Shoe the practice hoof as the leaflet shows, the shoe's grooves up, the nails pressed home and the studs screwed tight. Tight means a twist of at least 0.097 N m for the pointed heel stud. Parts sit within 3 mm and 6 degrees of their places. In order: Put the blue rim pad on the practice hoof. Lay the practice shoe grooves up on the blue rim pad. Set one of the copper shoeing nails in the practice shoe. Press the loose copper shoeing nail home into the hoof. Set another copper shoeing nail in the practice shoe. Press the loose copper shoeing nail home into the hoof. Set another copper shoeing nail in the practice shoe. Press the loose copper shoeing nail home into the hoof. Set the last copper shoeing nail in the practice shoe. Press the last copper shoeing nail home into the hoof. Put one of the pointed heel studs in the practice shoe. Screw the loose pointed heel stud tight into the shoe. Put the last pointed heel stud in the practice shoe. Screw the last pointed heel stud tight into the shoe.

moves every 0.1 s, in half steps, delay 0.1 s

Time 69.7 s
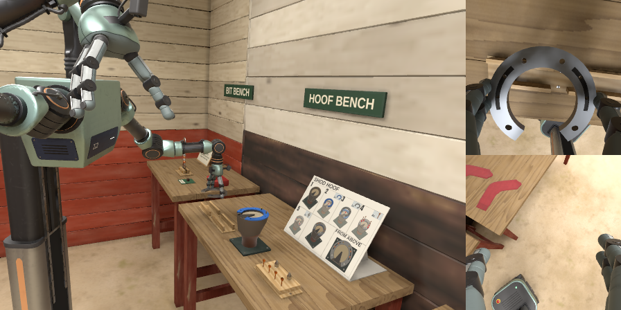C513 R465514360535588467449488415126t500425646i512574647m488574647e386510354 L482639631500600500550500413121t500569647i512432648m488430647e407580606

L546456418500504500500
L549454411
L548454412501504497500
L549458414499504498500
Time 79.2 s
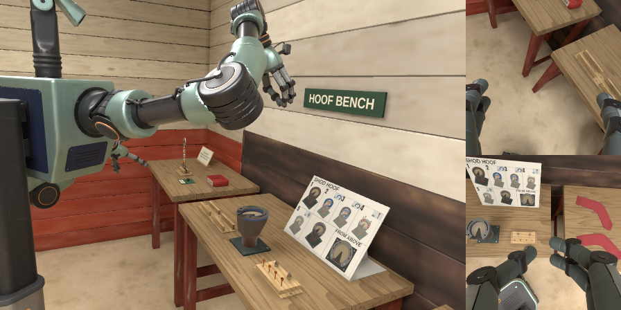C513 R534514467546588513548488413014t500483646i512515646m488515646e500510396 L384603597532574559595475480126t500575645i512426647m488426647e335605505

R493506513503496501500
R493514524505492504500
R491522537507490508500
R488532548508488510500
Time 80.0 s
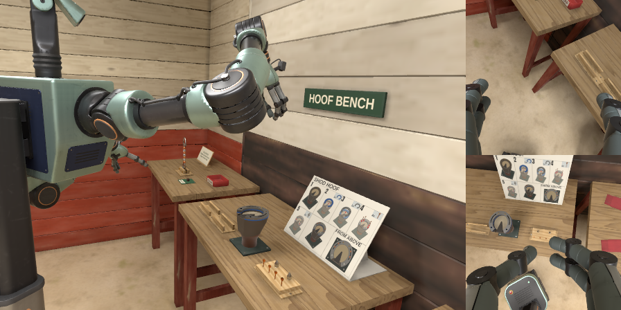C513 R530525483533590527560502420014t500483646i512515646m488515646e502512399 L384603597532574559595475480126t500575645i512426647m488426647e335605505

R453566585521482525500e512524518
R443568588524484530500e511526517
R435570586525486534500e511524517
R428570585528488539500e511536517
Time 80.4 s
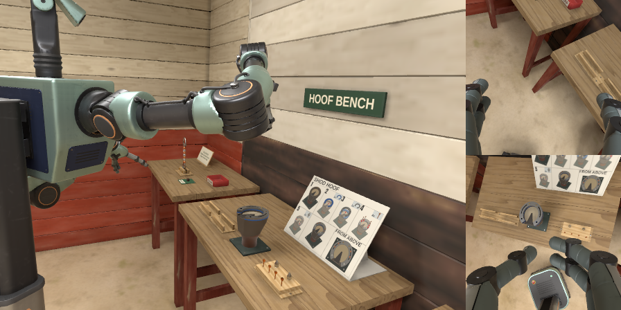C513 R520539501512589543565526429014t500483646i512515646m488515646e505516402 L384603597532574559595475480126t500575645i512426647m488426647e335605505

R423568581529492544500e509540513
R421562576529498548500e506542511
R419558569530502550500e505544509
R424552560529508553500e501544506
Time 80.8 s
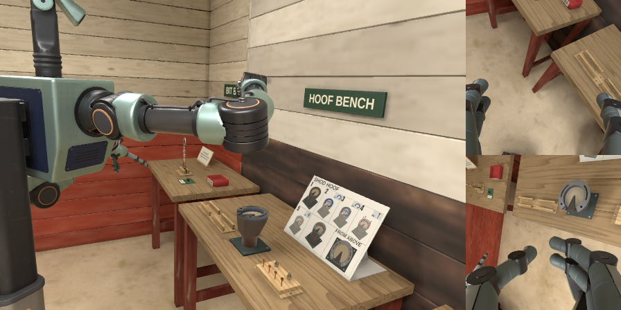C513 R505553518483578560555558440014t500483646i512515646m488515646e507524405 L384603597532574559595475480126t500575645i512426647m488426647e335604505

R429548553528514555500e498546505
R439542547526520556500e496548497 Le501498502
R450540539525524557500e494548494
R464536531522530556500e491546491
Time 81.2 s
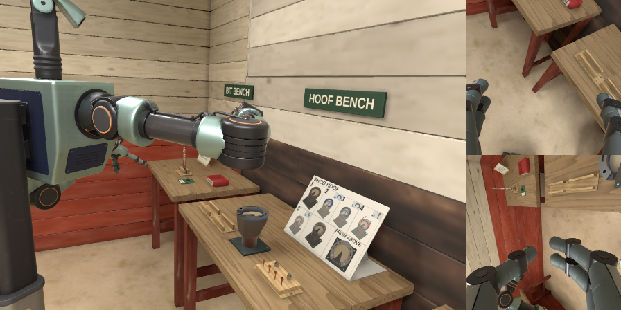C513 R491562529464555576521584449014t500483646i512515646m488515646e507533406 L384602597532574559595475480126t500575645i512426647m488426647e335606506

R477540520517534557500
R489540513515538556500
R503544505512542551500
R514548497508544548500
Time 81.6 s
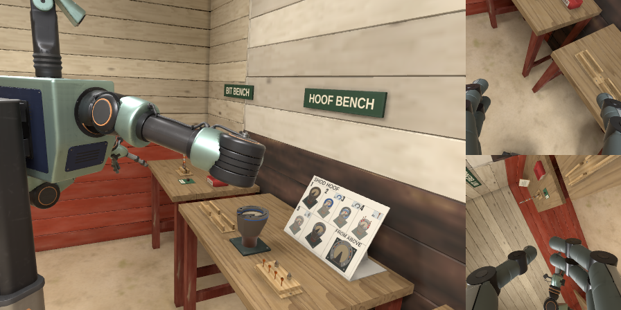C513 R487571534468531590474588460014t500483646i512515646m488515646e504541403 L384603597532574559595475480126t500575645i512426647m488426647e335605505

R522552486503544544500
R527556478502546540500
R529560470498546538500
R532562462496546534500
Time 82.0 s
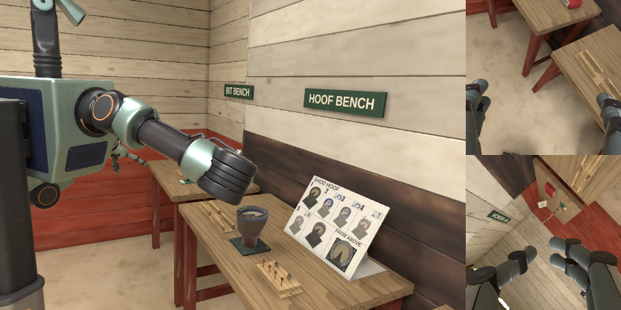C513 R493582532490521597438575477014t500483646i512515646m488515646e500548398 L384603597532574559595475480126t500575645i512426647m488426647e335605505

R530562459496542530500
R527560453494540526500
R524558453492536523500
R520550453492532518500
